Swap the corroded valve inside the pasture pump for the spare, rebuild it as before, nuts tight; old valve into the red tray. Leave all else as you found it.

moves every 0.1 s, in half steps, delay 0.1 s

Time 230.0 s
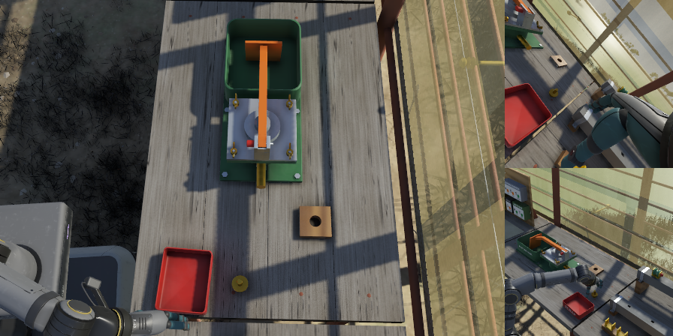C567 R453749272500600500600500506081t513490603i518589604m503590605e358706303

hold
R502496500
R502484500e500484500
R500466500e500466500
R500448500e500450500
R500432498e500442500
R502430500e502440500
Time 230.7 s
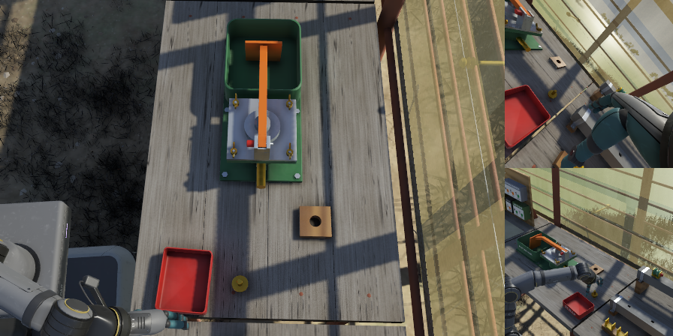C567 R453743272500600500600500506081t513490603i518589604m503590605e358701303

R502434500e502440500
R500438500e500440500
R500440500e500440500
R500440498e500440500
R502440500e500440500
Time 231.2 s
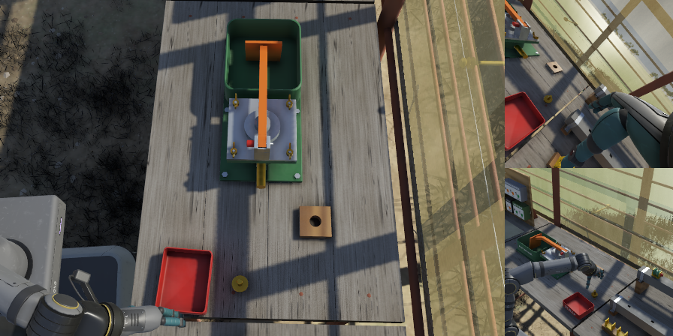C567 R453731272500600500600500506081t513490603i518589604m503590605e358689303

R502444500e500440500
R502454500e500440500
R500470500e498456500
R500484500
hold
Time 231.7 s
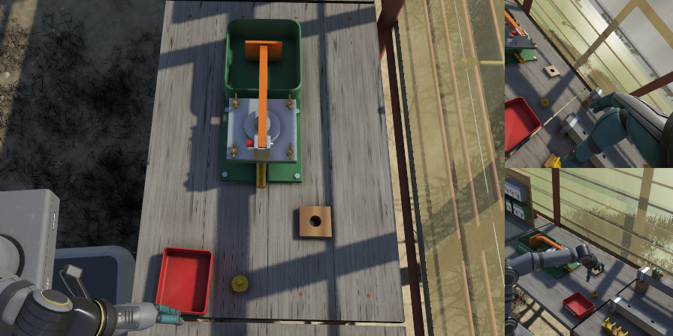C567 R453722272500600500600500506081t513490603i518589604m503590605e358680303

hold
hold
hold
hold
B502504500
B505511499
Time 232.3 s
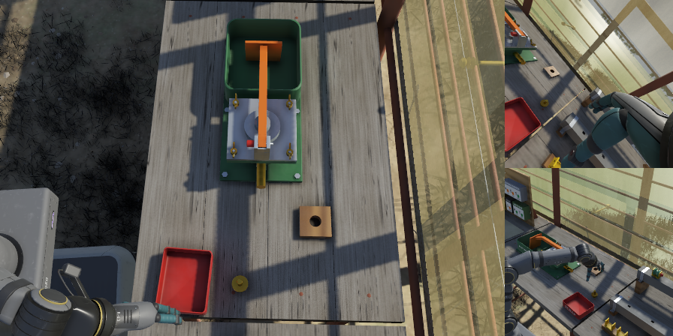C567 R453721272500600500600500506081t513490603i518589604m503590605e358679304

B509521497
B513530495
B517539495
B521546494
B524553493
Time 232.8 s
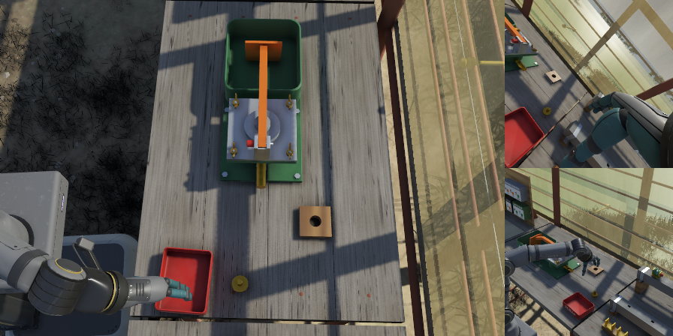C567 R458721284500600500600500504081t513490603i518589604m503590605e362679315

B526558492
B527562492
B529565491
B529566491
B529565491
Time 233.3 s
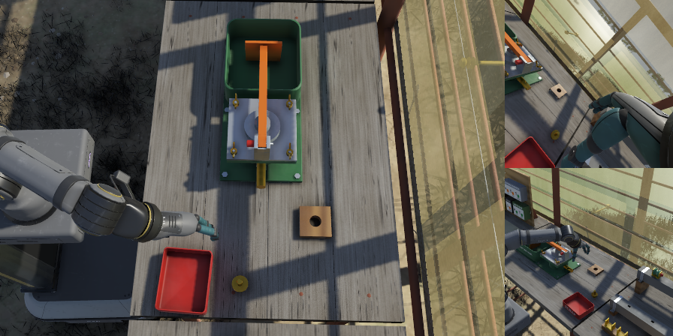C567 R469721313500600500600500501081t513490603i518589604m503590605e375679345

B528563491
B527560492
R502500498 B525555493
B522549493
B518542494
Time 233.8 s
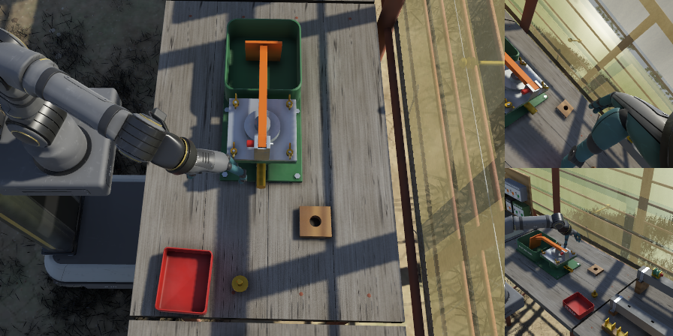C567 R483721343500600500600500498081t513490603i518589604m503590605e391679381

B515534495
B511525497
B507515498
B503506499
hold
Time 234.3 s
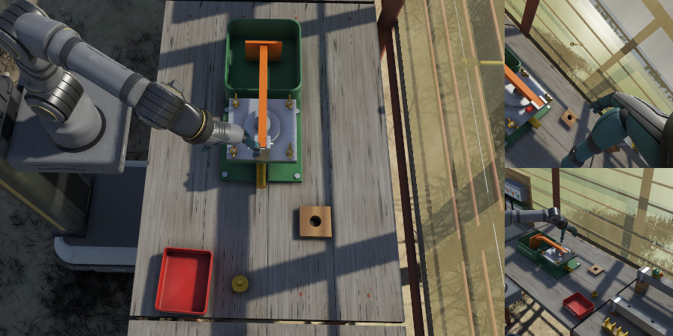C567 R488721353500600500600500497081t513490603i518589604m503590605e396679392

hold
hold
hold
Rm500499500
Ri498500500m500484499
